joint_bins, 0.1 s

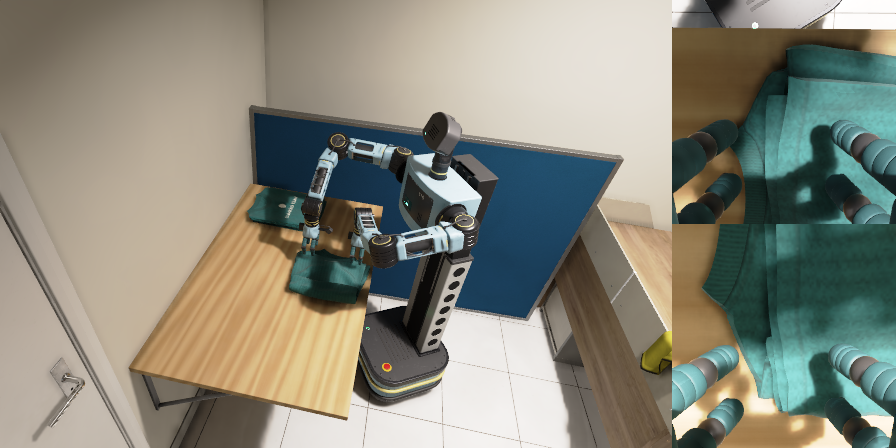R joints 95 42 -123 99 89 -61 -4, 463 -200 61, 0 0 -100, 50 87 0, 51, tips 18 -34 131, 19 34 131, -19 33 131, -19 -34 131. L joints 77 -4 -107 98 -105 76 166, 282 -99 58, 0 0 -100, 50 87 0, 53, tips 19 34 131, 19 -35 131, -19 -34 131, -19 34 131. Torso joints 718. Base. Camera 882 1059 1259, -30 -72 -62, -94 33 8

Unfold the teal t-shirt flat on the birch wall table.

127 128 128 127 127 129 128 118 128 128 128 128 128 128 128 128 128 128 128 128 127 127 127 127 127 127 128 120 128 128 128 128 128 128 128 128 128 128 128 128 128 128 128 128
